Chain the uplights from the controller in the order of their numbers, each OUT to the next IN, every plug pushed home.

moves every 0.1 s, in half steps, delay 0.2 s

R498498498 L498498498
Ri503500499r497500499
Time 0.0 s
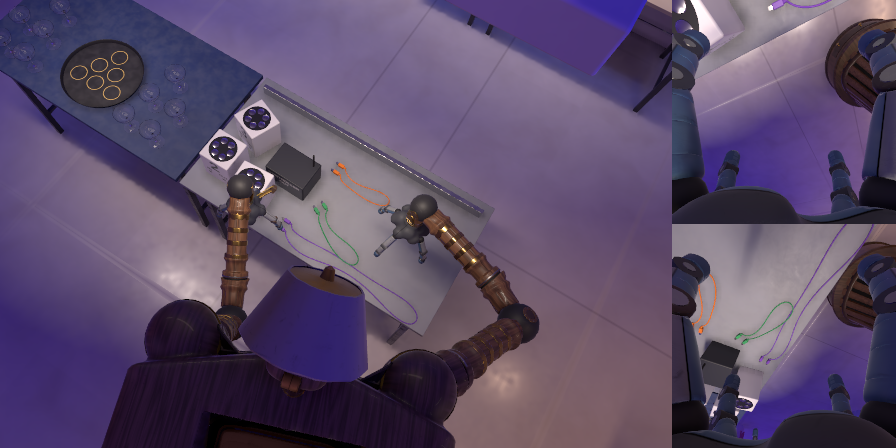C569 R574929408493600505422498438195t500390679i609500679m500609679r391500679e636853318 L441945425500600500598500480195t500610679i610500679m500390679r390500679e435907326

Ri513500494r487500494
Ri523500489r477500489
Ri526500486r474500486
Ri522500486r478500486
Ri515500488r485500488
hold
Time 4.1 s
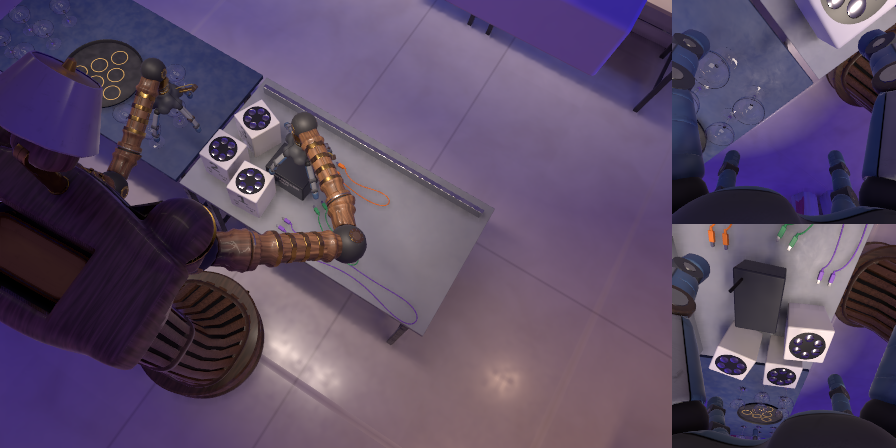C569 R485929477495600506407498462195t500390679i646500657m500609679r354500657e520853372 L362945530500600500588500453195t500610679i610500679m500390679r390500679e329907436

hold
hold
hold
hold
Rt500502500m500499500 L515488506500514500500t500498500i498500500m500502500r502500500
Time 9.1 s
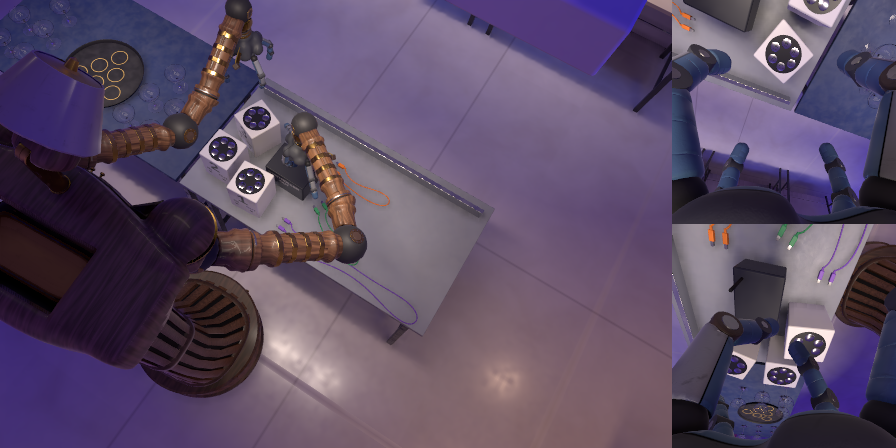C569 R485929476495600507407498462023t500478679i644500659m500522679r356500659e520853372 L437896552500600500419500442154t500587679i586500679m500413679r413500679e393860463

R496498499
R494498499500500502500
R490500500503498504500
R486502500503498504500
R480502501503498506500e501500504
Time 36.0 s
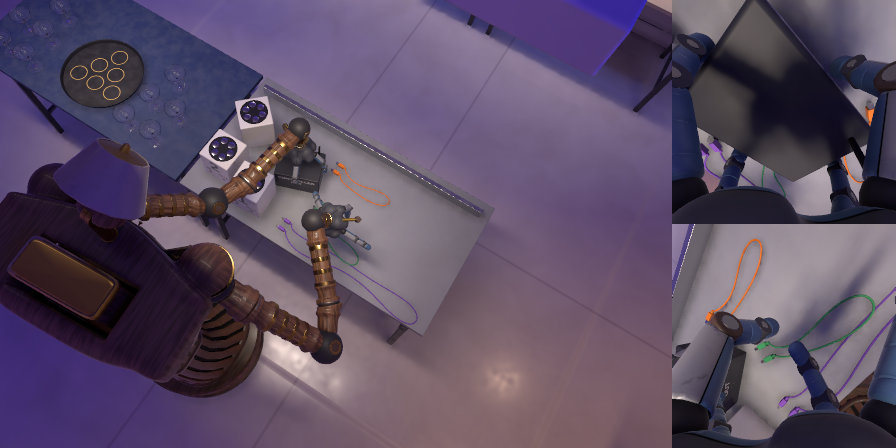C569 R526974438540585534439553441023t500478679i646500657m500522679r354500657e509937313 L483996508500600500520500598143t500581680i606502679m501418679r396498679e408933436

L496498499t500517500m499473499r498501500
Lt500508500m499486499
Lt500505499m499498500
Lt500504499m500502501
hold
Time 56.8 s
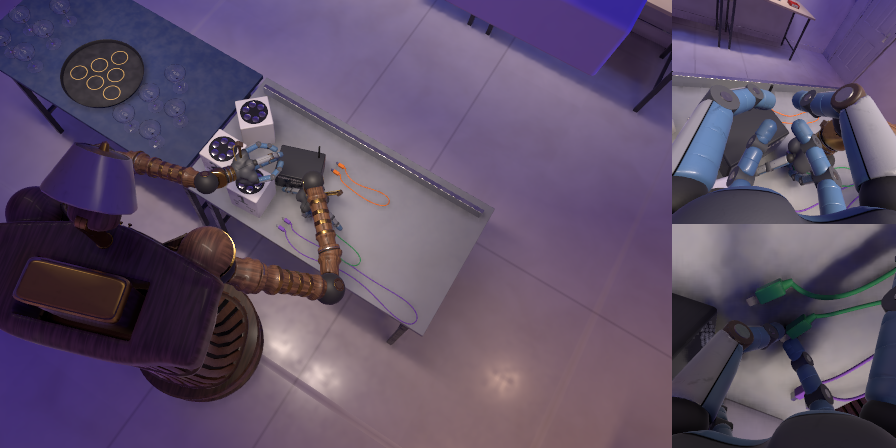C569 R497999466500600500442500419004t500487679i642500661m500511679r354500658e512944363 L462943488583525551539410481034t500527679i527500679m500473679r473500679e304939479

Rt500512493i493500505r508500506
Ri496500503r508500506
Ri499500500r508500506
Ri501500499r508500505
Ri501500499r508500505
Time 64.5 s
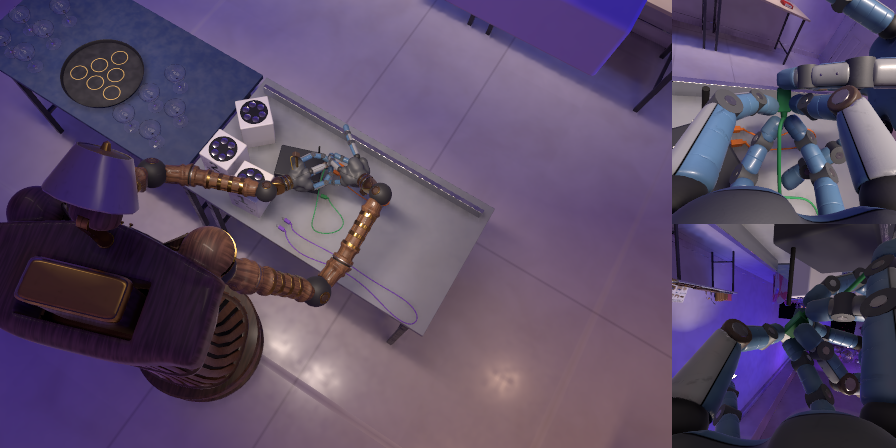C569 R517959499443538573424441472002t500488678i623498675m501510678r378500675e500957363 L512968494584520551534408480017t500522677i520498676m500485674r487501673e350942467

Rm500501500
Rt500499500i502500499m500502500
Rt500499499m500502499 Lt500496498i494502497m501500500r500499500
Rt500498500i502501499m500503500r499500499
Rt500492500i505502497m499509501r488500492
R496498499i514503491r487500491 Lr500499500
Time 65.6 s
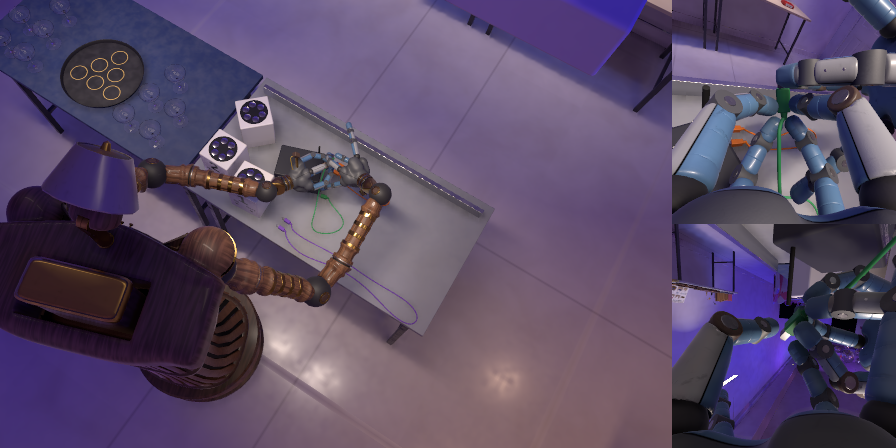C569 R517959499444539573424440473022t500479679i643501660m501521679r361500663e500957363 L512968494584520551534408480018t500522677i520497676m499484674r486501674e350942467

R516482473
R518484475r499500499
R512488478
R506490485
R501494492
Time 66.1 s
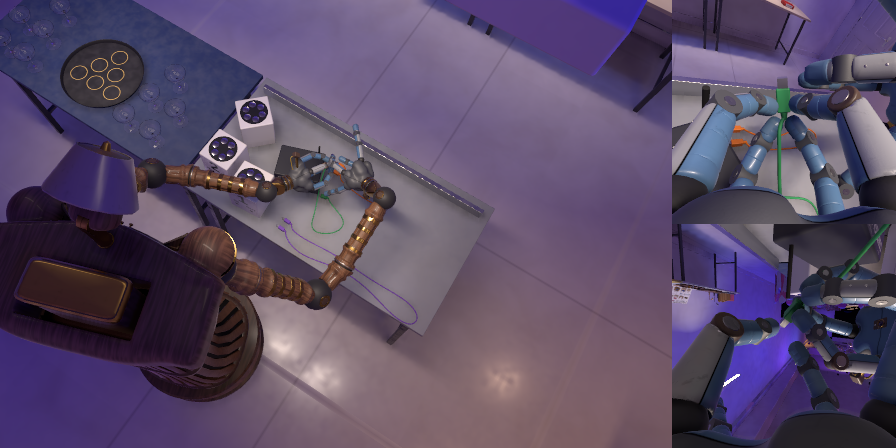C569 R522955493444538573425440474023t500479679i646500657m500522679r355500658e501956360 L512968494584520551534408480018t500522677i520497676m499484674r486501674e350942467

hold
hold
hold
L483500483497498507500
L465504463494498511500
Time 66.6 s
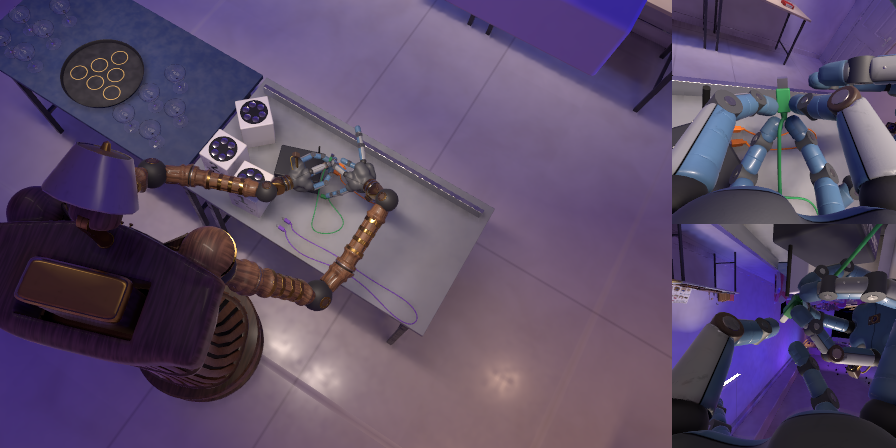C569 R522955492444538573425439474023t500479679i646500657m500522679r354500658e501956360 L512968494584520551534408480018t500522677i520497676m500484674r486501674e350942467

L448506444491498518500
R497496496 L436510432490498522500t500494498i492503496m500504499r503499499
R505490483 L430510422488498524500t500493497i490503495m500505498r504499498
R508484472499498496500 L428510419486496527500i489503495m500506497r505499498
R476490476501492480500e499498482 L427506417487496529500t500493496m501506497r505499498
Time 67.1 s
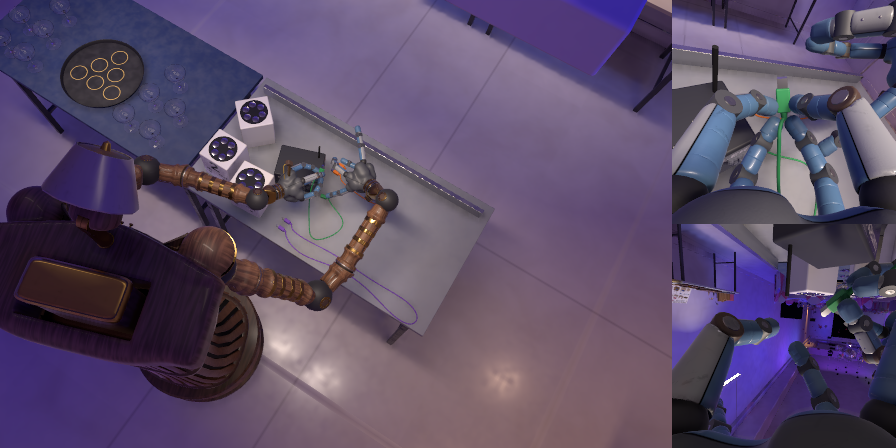C569 R523954490444538573425439474023t500479679i646500657m500522679r354500658e501956359 L498971478578538550549414489016t500521677i520497676m499485674r486501674e343942470

R433500487504486465500e487510482 L427502417487496529500
R408508497503482459500e478518488 L423500418487496529500
R401512504503480457500e481518497 L420498422487496529500
R400514507503478457500e486514500 L415496429485496531500
R400514507501476459500e490508504 L410496436485496531500
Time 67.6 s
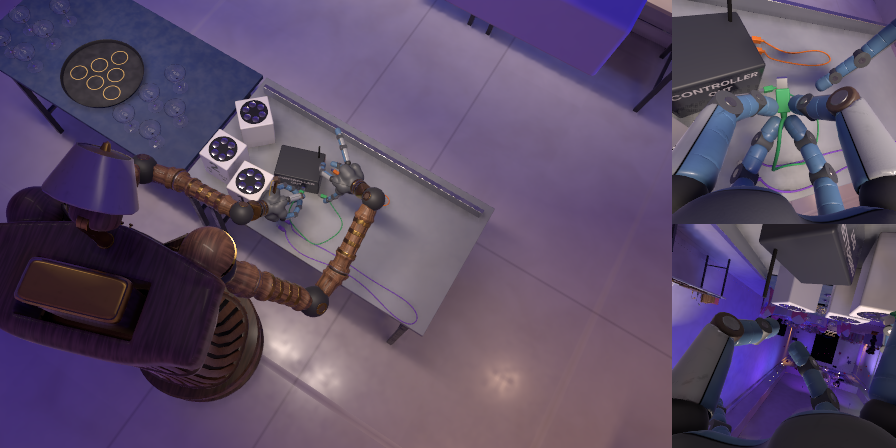C569 R507955487449553568414466462023t500479679i646500657m500522679r354500658e497959354 L478973455564562546569428501016t500521677i519497677m499485674r487501674e341942471

R402512506500476462500e495502509 L406496447487496531500
R402514506500474462500e500500512 L401498456487496529500
R400514507500472464500e507496517 L398500462487496529500
R400512507500470464500e516492522 L401508466487496529500
R402514506498470464500e521486531 L414538480490496526500
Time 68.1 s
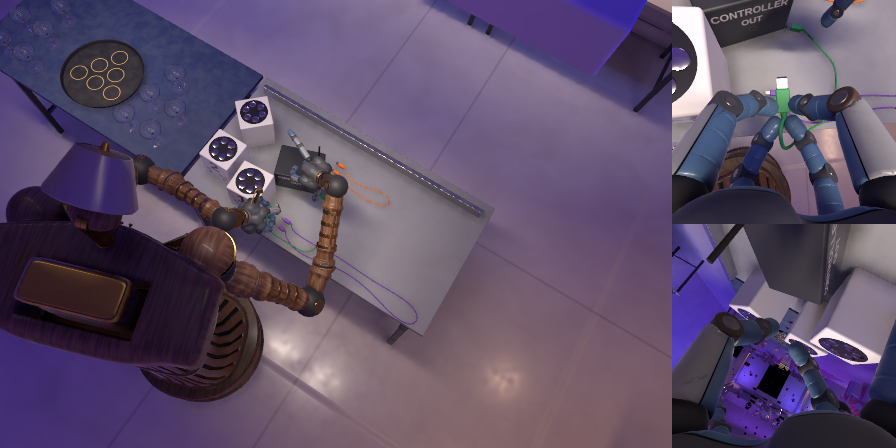C569 R480961488457569558419499441023t500479679i646500657m500522679r354500658e495961356 L452974440545581537585448512016t500521677i519497677m499485674r487501674e338943471

R406516506496472466500e522484537 L428572496491496522500
R416524504497474472500e516486534 L438588504493496519500
R434534503498478478500 L444592507493496517500t500494498i491503496m501504499r503499499
R464536500498488488500 L449592509494498515500t500496498i493503497m501501500r501499500
R488532498 L451588508494498513500t500495498m500502499
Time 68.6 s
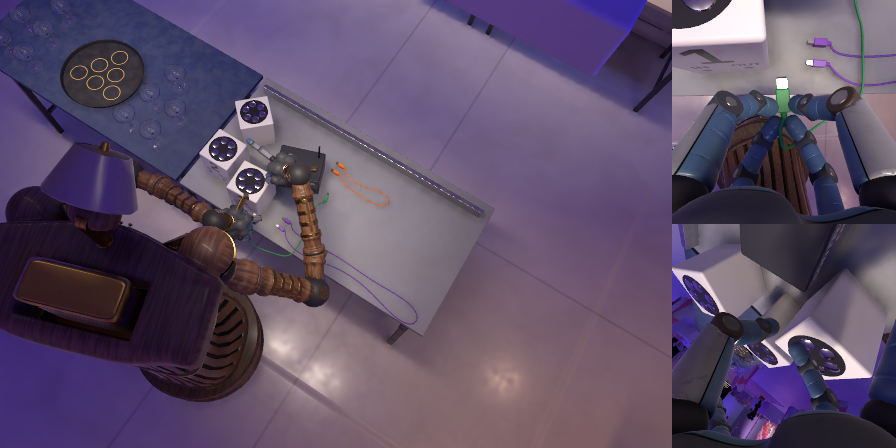C569 R457968489466581547440520423023t500479679i646500657m500522679r354500658e499957364 L432993439527591531592466518016t500521677i519497677m500485675r487501674e325951468

R498520498 L464570514495498509500r502499499e460516491
L479548520497498507500e475510494
L496526523e492500501
L508508523498500502500e503494506
L507498515
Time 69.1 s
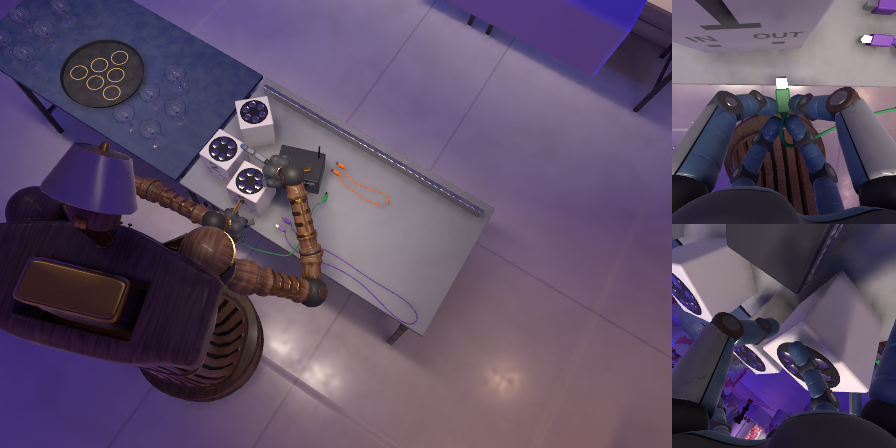C569 R455973489467582546441520422023t500479679i646500657m500522679r354500658e497959364 L425999443520594528594474520017t500521678i520497677m499484675r486501675e317954466

L501496504
hold
hold
L498498500
hold
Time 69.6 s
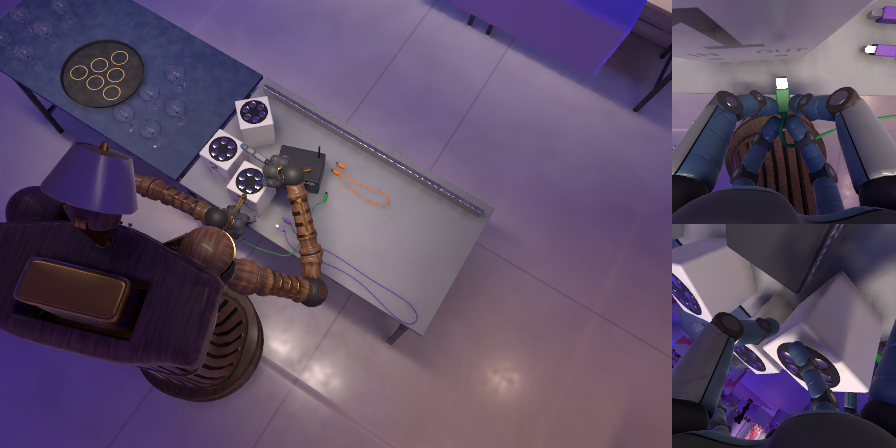C569 R455973489467582546441520422023t500479679i646500657m500522679r354500658e497959364 L426999445519594527595475520017t500521678i520497677m499484675r486501675e317953467

hold
hold
R496504499 L505498507502502500500
R496510499 L511498516
R498514498 L511498518
R500514498 L507498515
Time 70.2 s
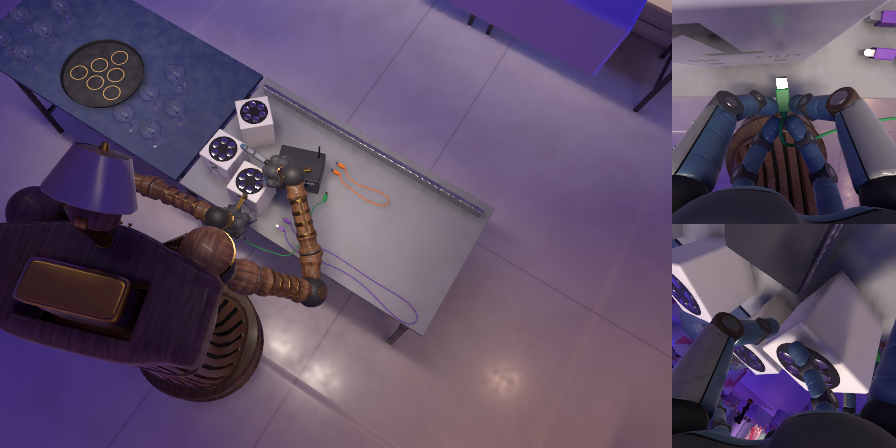C569 R455974489467582546441520422023t500479679i646500657m500522679r354500658e497959363 L427999447519594528595475520017t500521678i520497677m499484675r486501675e318952468

R498514498 L504498512502500500500
R498516500 L504498510
Rm504503503 L506500509
Rm505505504 L504500510
Rm506506505 L501498508
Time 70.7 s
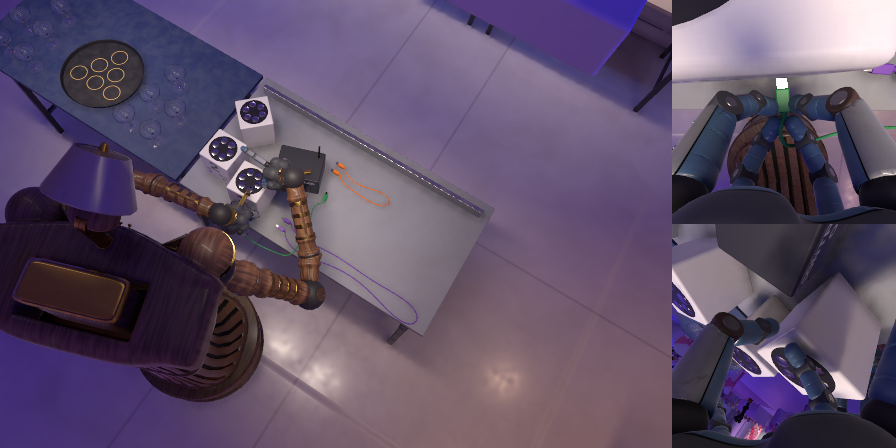C569 R455976488466582546441520422019t500479679i646500657m495518676r354500658e495960362 L429999451519594529595475519017t500521678i519496677m499484675r486500675e319951469

Rm507507505 Lt500494497i491504496m501505498r504500498
R499510504m508508506 Lt500493496i490504495m501506497r506500497
Rm509508506 Lt500492496i488504494m502508496r507500496
Rm510509506
Rm511511506 L498500502506500497500
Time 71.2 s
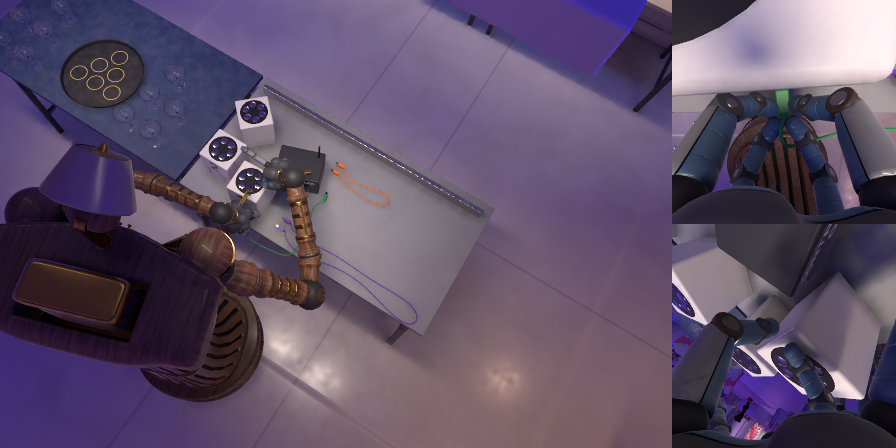C569 R455976488466582546441519421019t500479679i646500657m495517677r354500658e496960362 L429999451519594529595475519016t500520677i519496677m499485675r486500675e319951469

Rm511512506 L496500501511500494500
Rm512513506 L496500503513500492500
Rm513513506 L496500503511500492500
Rm514514507
Rm515515507
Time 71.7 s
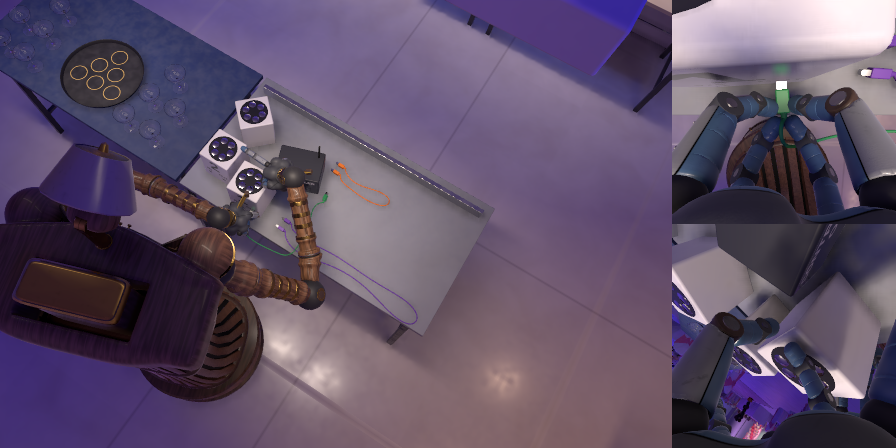C569 R455976488466582546441519421019t500479679i646500657m496518677r354500658e496960362 L429999451524590536594469517015t500520678i519496677m499485675r486501674e318951469

hold
Rm516516507
Rm517517507
R499510504m517518507 L501496508
R499508504m518518507 L506496511
Rm517519507 L506498513
Rm517519507 L507498515
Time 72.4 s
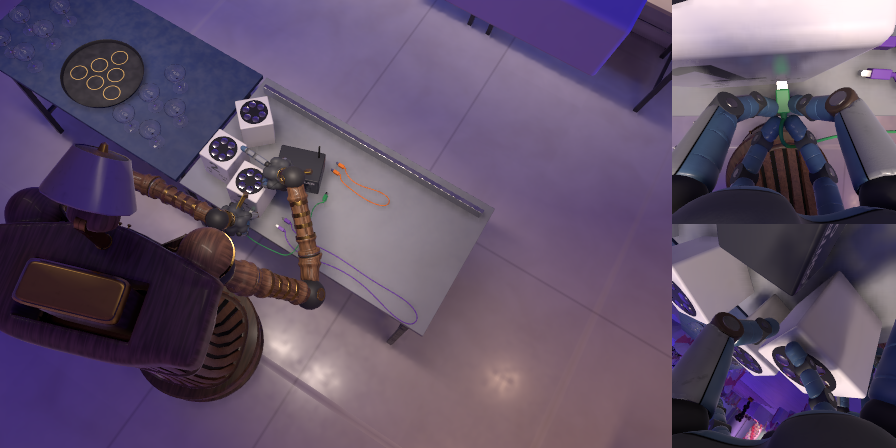C569 R455975488466582546441519422020t500479679i646500657m498519678r354500658e496960362 L429999452524590536594469516015t500520678i519496677m499485674r487501674e318951469

L507498517
Rm517520507 L507498519
L508498523504498499500e502500500
Rm518521507 L506498521
hold
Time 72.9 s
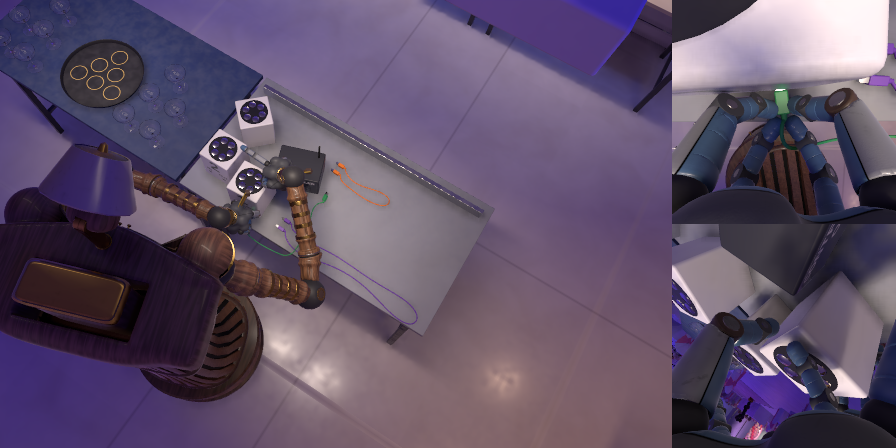C569 R455975488466582546441520422021t500479679i646500657m499520678r354500658e496960362 L431999453524590536594469516015t500519677i517494676m498485675r485500675e319950469

Rm518522507
L502498512
Rm518523507 L499498508
Rm519523507 L497498505
Rm519523507 L494498501
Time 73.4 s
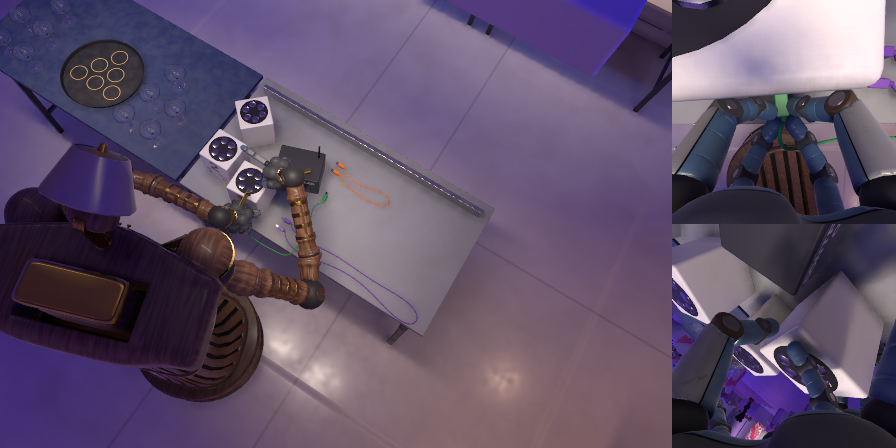C569 R455975488466582547441520422021t500479679i646500657m499520678r354500658e496960362 L431999454524590536594469516014t500518677i517493676m499484675r486501675e319950469

Rm519523507 L493500497
Rm519523507 L493500495
L495498495
Rm520524507
hold
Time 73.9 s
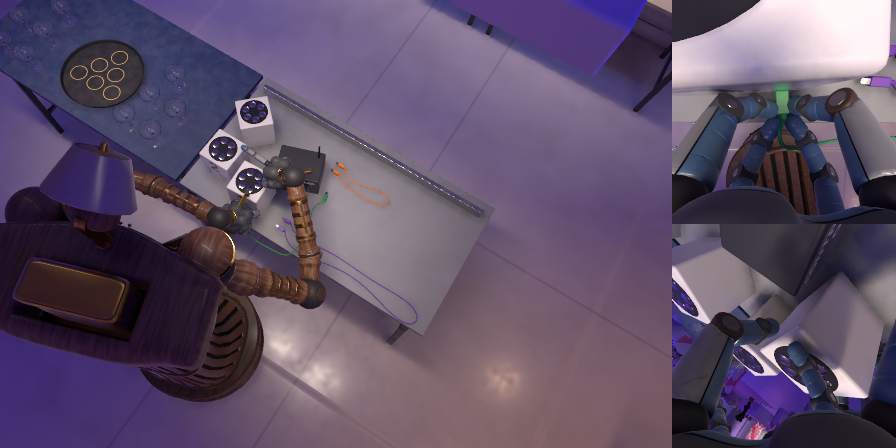C569 R455975489466582546441520422022t500479679i646500657m499521678r354500658e496960362 L430999453524590537593468516015t500520677i518495677m501485675r487502674e318951469

hold
R498496500 L498498500
R500480498 L500498502
R512472490495502495500 L500498502
R532474483491504493500m515516503 Li489504494
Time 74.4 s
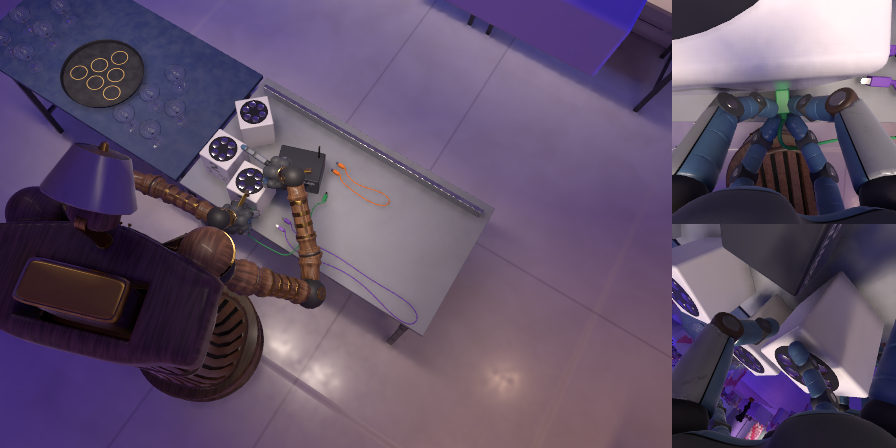C569 R455973489466582547441520422027t500479679i646500657m505526681r354500658e497959364 L430999453524590537593468516015t500520677i518495677m500485675r487502674e318951469

R553486477485506492500m505507501 L498498502t500496498i494504497m500502499r502498499
R566502473480508489500m492491498 Lt500502500i502504500m500494502r493498502
R574512469480512487500m483482496 L498500498t500507501i508504502m500489504r487498504
R578518467478512488500m484482495 L495500497t500507502i509504502m500489504r487498504
R580520466478512488500m490488496 L495498495t500506502i509505503
